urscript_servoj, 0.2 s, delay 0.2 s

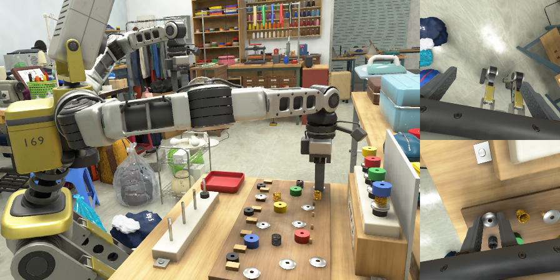R joints 102 44 -110 56 -77 85 -129, 561 -384 28, 0 0 -100, -65 -76 0, 26. L joints 135 44 -110 99 123 -97 52, 404 199 212, 0 0 -100, 0 -100 0, 110. Torso joints 283. Base. Camera 32 -1014 377, 35 89 -27, 92 -38 -6
servoj([1.7746, 0.7653, -1.9139, 0.9770, -1.3379, 1.4866, -2.2534]) # right
rq_move(195) # right
servoj([2.3587, 0.7598, -1.9252, 1.7355, 2.1500, -1.6964, 0.9114]) # left
rq_move(0) # left
set_torso([0.283])
set_base([0.000, 0.000, 0.0000])

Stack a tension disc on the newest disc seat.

servoj([1.9514, 0.8686, -1.9367, 1.1994, -1.3213, 1.5918, -2.1417]) # right
rq_move(254) # right
servoj([2.3590, 0.7587, -1.9250, 1.7353, 2.1504, -1.6966, 0.9121]) # left
set_base([0.000, 0.000, 0.0003])
